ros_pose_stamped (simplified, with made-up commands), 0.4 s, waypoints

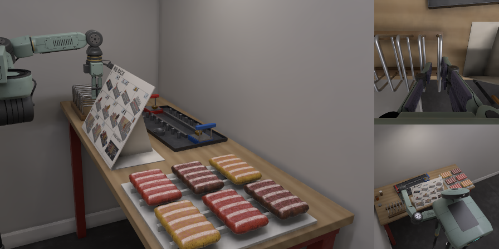R 553 365 104, 0 0 -100, 5 -100 0, 20. Base. Camera 272 -1135 505, 42 84 -34, 90 -43 5
pose: {position: {x: 0.5533, y: 0.3647, z: 0.1041}, orientation: {x: 1.000, y: 0.025, z: -0.001, w: 0.002}}
gripper: {position: 0.0199}
base: {forward: 0.0000, left: 0.0000, turn_left: 0.000}

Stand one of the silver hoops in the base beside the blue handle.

pose: {position: {x: 0.5533, y: 0.3644, z: 0.1008}, orientation: {x: 1.000, y: 0.023, z: -0.002, w: -0.001}}
gripper: {position: 0.0000}
base: {forward: -0.0001, left: -0.0004, turn_left: 0.000}
